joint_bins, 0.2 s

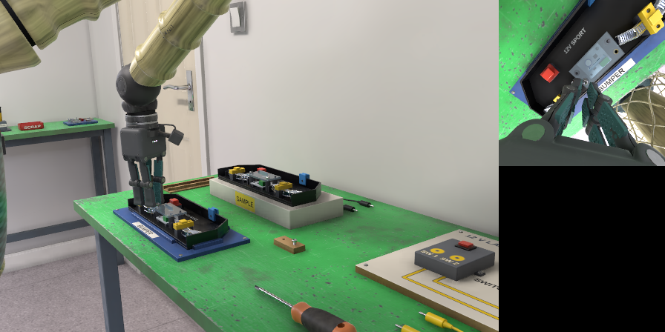R joints 118 10 59 125 100 55 167, 473 115 60, 0 1 -100, -88 -47 0, 13. Torso joints 590. Camera 107 -867 350, 52 83 -22, 84 -54 -4

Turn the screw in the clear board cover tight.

127 129 129 129 127 129 111 30 128
